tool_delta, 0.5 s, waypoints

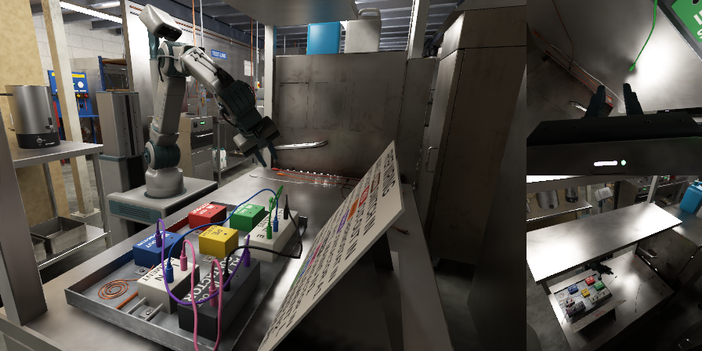R 18 182 807, 35 75 55, -82 53 -20, 28. Base. Camera 356, 0 28 96, 100 -1 0

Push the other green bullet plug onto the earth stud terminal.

R473492577494479539500 B500500500
